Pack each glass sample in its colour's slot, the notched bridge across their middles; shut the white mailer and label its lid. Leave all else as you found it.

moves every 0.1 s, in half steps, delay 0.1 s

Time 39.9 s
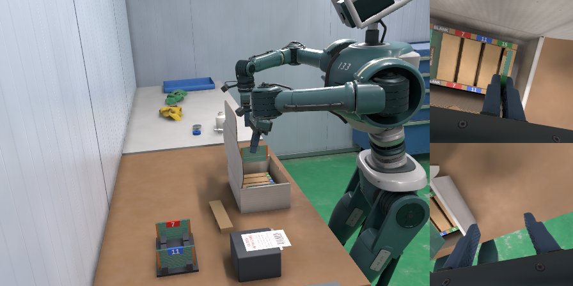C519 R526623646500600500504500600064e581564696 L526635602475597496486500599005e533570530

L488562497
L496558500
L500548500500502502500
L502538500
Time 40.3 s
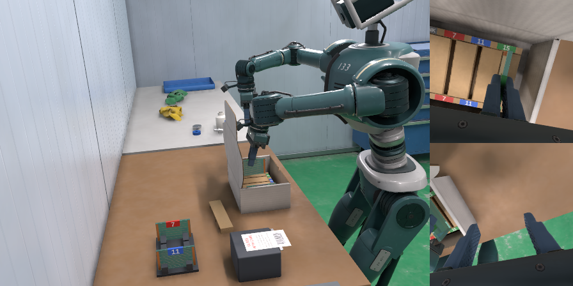C519 R525623646500600500504500600064e581564696 L524647601475597496486500599005e533576530

L500534500
L500530500
L500528500
L500518498
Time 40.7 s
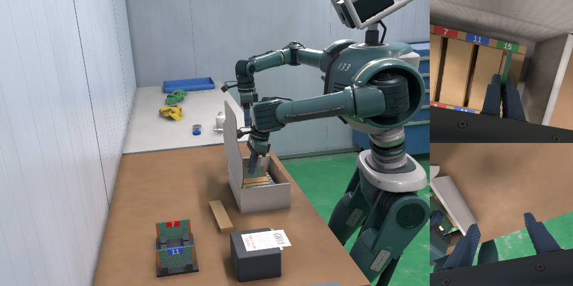C519 R525623646500600500504500600064e581564696 L524655602474596496487500599005e534580531

hold
hold
L500506500500500500525
hold
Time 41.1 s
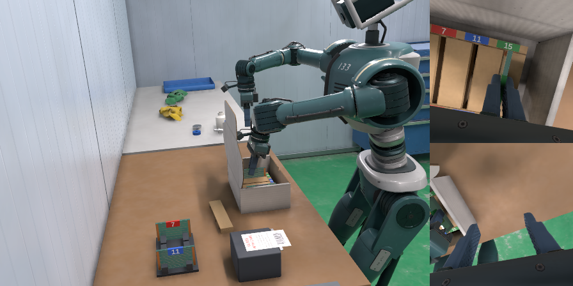C519 R526623646500600500504500600064e581564696 L524655601474596497487500599005e535581531

hold
hold
hold
hold
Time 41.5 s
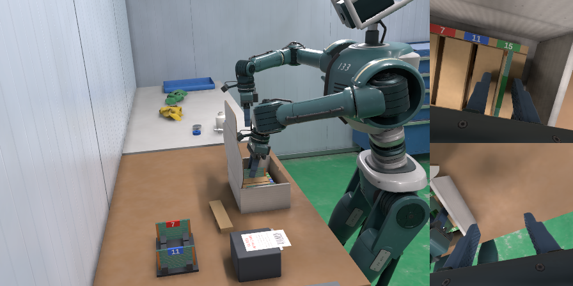C519 R526623646500600500504500600064e581564696 L524656601474596497487500599030e535582531

L500496500
L500476498
L503452494e493470493
L513434475e485454470
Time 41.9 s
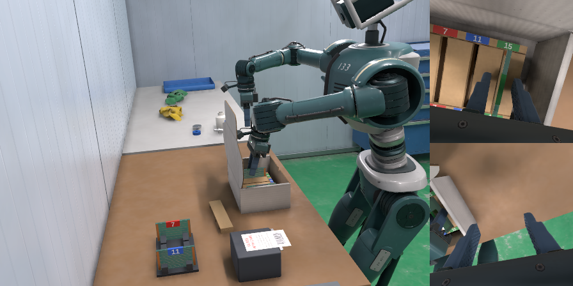C519 R525623646500600500504500600064e581564696 L524653601474596497487500599030e535581531

L527430451
L527450418
L521476396
L518494385500498498500
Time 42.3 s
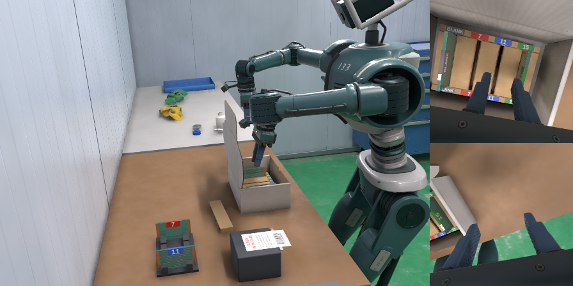C519 R526623646500600500504500600064e581564696 L529641589473596497487500599030e531572521

L517496383e502482390
L517496383
L517498383
L517498383
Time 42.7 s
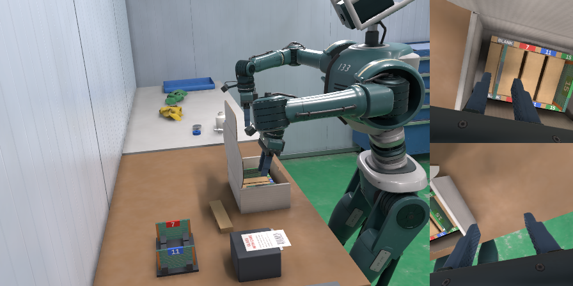C519 R525623646500600500504500600064e581564696 L532640565474596497486499599030e531569498

L517498383e541482386
L516498385
L516498387
L513498385
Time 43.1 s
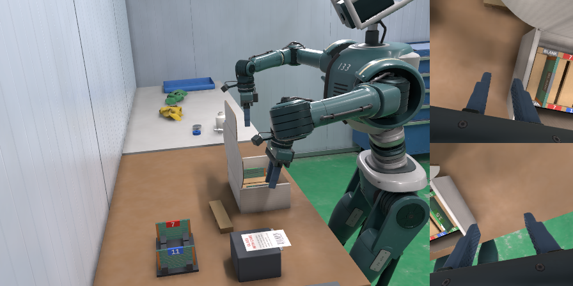C519 R525623646500600500504500600064e581564696 L536640541474596497486499599030e540566473

L502496386
L482496389e601486406
L459498399e590484429
L431500414
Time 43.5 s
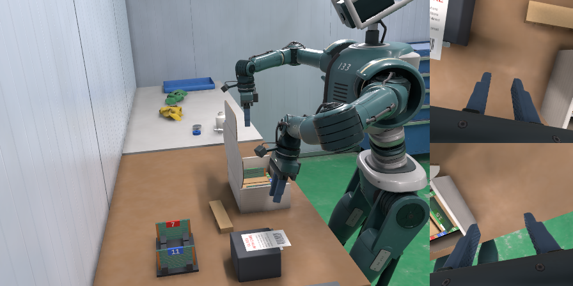C519 R526622646500600500504500600064e581564696 L534639517474596497487499599030e559565450

L411500430
L400500443
L395500450498498500500
L395500452
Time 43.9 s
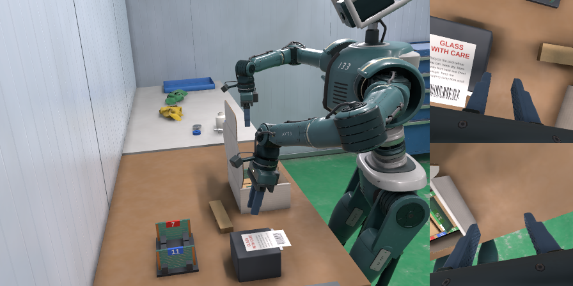C519 R526623646500600500504500600064e581564696 L515639503474597497486500599030e568563444

L395500452e470492521
L395500452
L395500450
L395500450
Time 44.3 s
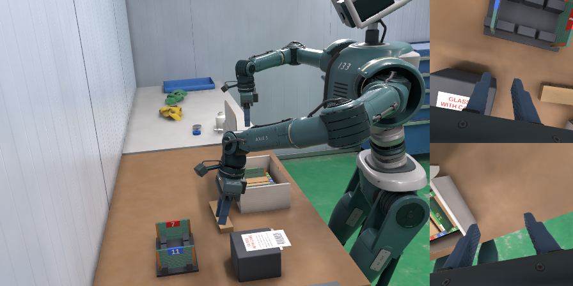C519 R526623646500600500504500600064e581564696 L493639493475597496486500599030e562562448

L399500453
L418500463
L441500471e471504529
L467500484e484498516
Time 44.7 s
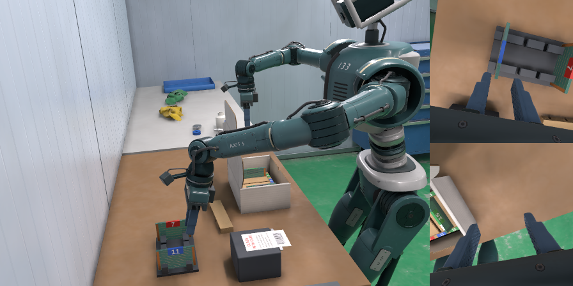C519 R525623646500600500504500600064e581564696 L474639485475597496486500599030e554564455

hold
hold
hold
L500500500
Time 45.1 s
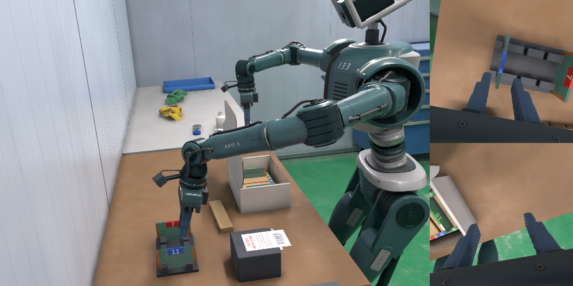C519 R526623646500600500504500600064e581564696 L472639483474597496486500599030e552564457

hold
L496508500
L488524499
L476546495
L468564495
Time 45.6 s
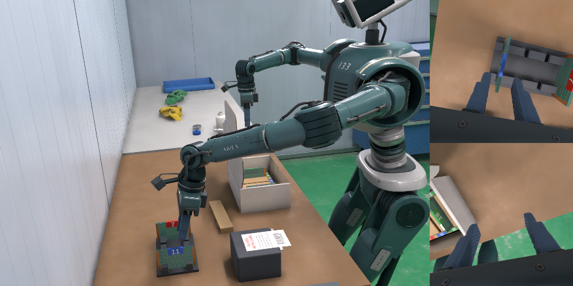C519 R526623646500600500504500600064e581564696 L470642483475597496485500599030e551565458

L468566495
L478556498
L488536499
hold
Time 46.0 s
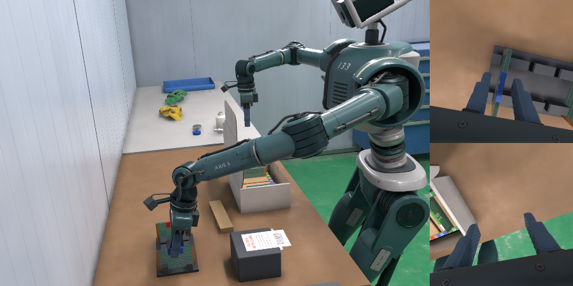C519 R525623646500600500504500600064e581564696 L464655482475597496485500599030e546573465

hold
L500500500
L500500500500500500470
hold
hold
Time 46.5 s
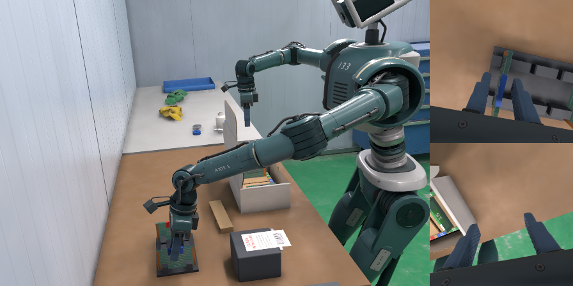C519 R526623646500600500504500600064e581564696 L464656482475597496485500599030e545575466

hold
hold
hold
hold
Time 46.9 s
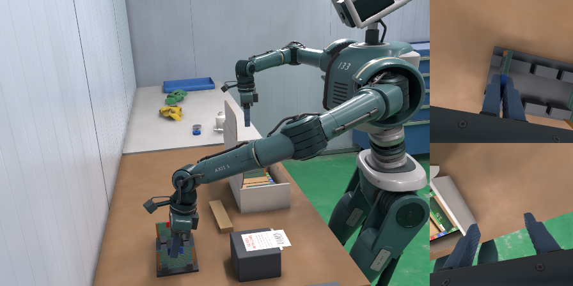C519 R526623646500600500504500600064e581564696 L464656482475597496485500599005e545575466

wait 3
L500484500
L500466500
L506444503e510464483
L517430508e515454475
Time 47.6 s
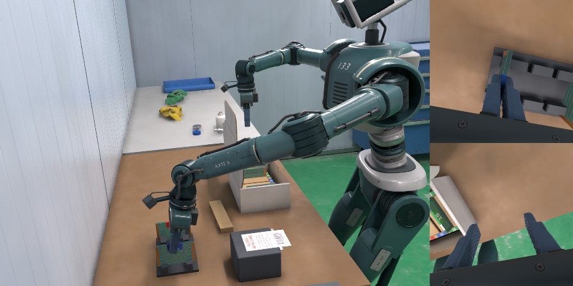C519 R525623646500600500504500600064e581564696 L464651482474597496486500599005e546573465

L540424516
L565430527
L585450535
L594472540
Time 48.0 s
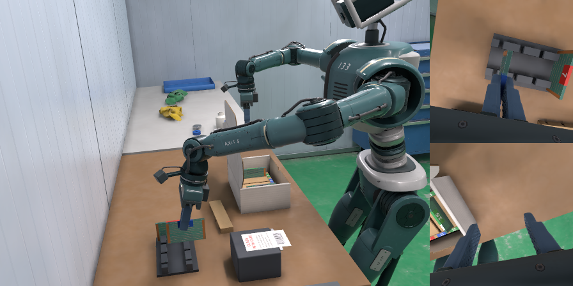C519 R525623646500600500504500600064e581564696 L474636486474596496486500599005e552564457

L600488543e544486463
L602494545e542492466
L604498545e539494470
L602498545e530496479
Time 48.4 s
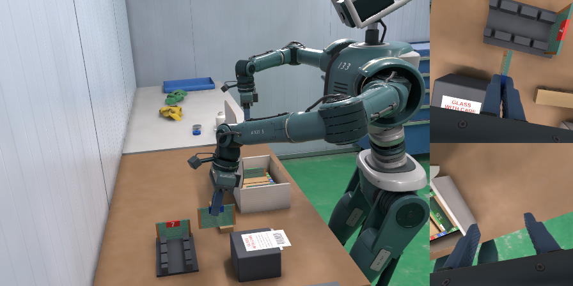C519 R525622646500600500504500600064e581564696 L495633495474596496486500599005e561560449

L602498545e528500481
L602496545e524502484
L602498543e517502490
L600498545
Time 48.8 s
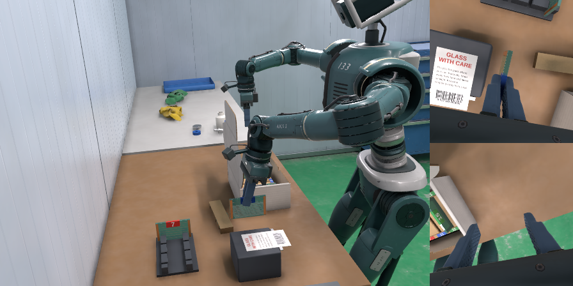C519 R525623646500600500504500600064e581564696 L516633504474596496486500599005e568560445

L592498556
L581498569
L557498587
L531500600e403494578
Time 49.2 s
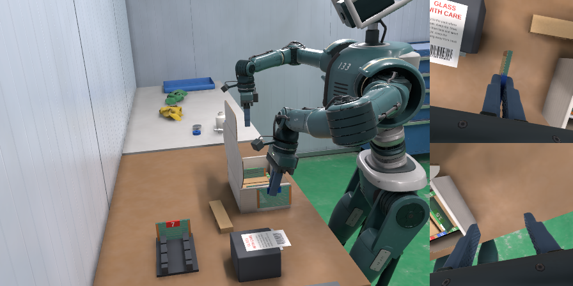C519 R526623646500600500504500600064e581564696 L535632517474596496485500599005e565561446

L506500607502502500500e400494602
L492502610e410496609
L486502611e423502614
L486502609
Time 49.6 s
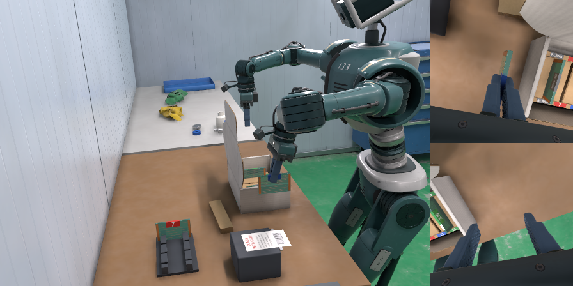C519 R525622646500600500504500600064e581564696 L536633539474597496486500599005e545560466

L486502609
L484500609
L484502609500500500500e470510611
L484502609e478504606
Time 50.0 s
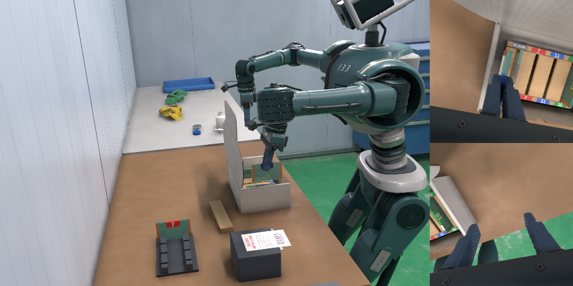C519 R525623646500600500504500600064e581564696 L533633562474597496486500599005e533562490

L484502609e488506607
L485502605
L489500587
L491498563
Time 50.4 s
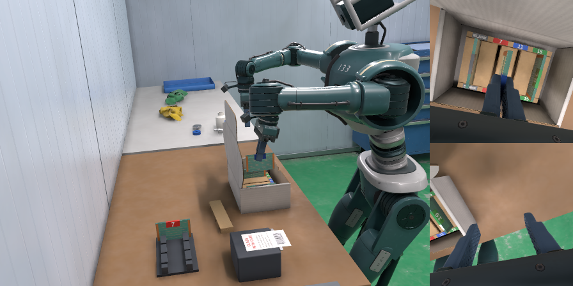C519 R525623646500600500504500600064e581565696 L530634584475597496486501599005e530564512

L495500532
hold
hold
L500500498
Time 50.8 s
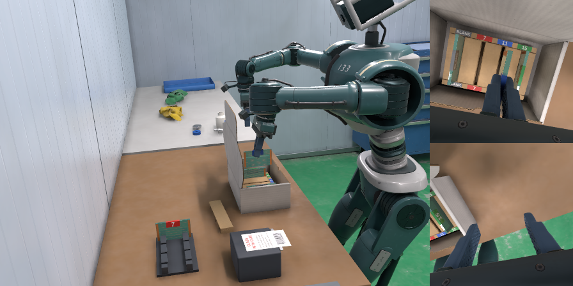C519 R525623646500600500504500600064e581565696 L529634591474597496486500599005e531565520

L498504500
L492518497
L484534496
L484550496
